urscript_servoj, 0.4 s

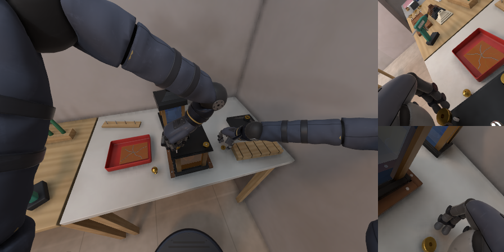R joints 96 49 -124 106 51 -32 55, 548 -189 40, 0 0 -100, 89 45 0, 37, tips 15 21 124, 24 73 126, 6 73 125, -10 40 66, -22 39 60. L joints 133 -6 -130 98 134 -89 172, 413 45 216, 0 0 -100, 19 -98 0, 19, tips 15 -28 124, 24 -62 125, 6 -64 125, -10 -41 61, -21 -41 54. Torso joints 695. Base. Head 0 45. Camera 132 0 589, 71 0 -70, 0 -100 0
servoj([1.6799, 0.8595, -2.1685, 1.8546, 0.8881, -0.5625, 0.9585]) # right
rq_move(157) # right
set_thumb([0.015, 0.021, 0.124]) # right
set_index([0.024, 0.073, 0.126]) # right
set_middle([0.006, 0.073, 0.125]) # right
set_ring([-0.010, 0.040, 0.066]) # right
set_little([-0.022, 0.039, 0.060]) # right
servoj([2.3200, -0.1100, -2.2661, 1.7048, 2.3344, -1.5538, 3.0082]) # left
rq_move(203) # left
set_thumb([0.015, -0.028, 0.124]) # left
set_index([0.024, -0.062, 0.125]) # left
set_middle([0.006, -0.064, 0.125]) # left
set_ring([-0.010, -0.041, 0.061]) # left
set_little([-0.021, -0.041, 0.054]) # left
set_torso([0.695])
set_base([0.000, 0.000, 0.0000])
set_head([0.0009, 0.7820])

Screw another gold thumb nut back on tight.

servoj([1.6783, 0.8592, -2.1683, 1.8537, 0.8866, -0.5619, 0.9593]) # right
set_ring([-0.010, 0.040, 0.065]) # right
servoj([2.3110, -0.1378, -2.3080, 1.7089, 2.3406, -1.5024, 3.0014]) # left
rq_move(242) # left
set_thumb([0.015, -0.033, 0.123]) # left
set_index([0.023, -0.059, 0.124]) # left
set_middle([0.006, -0.061, 0.124]) # left
set_ring([-0.010, -0.041, 0.060]) # left
set_little([-0.021, -0.040, 0.055]) # left
set_base([0.000, 0.000, 0.0002])
set_head([0.0016, 0.7830])
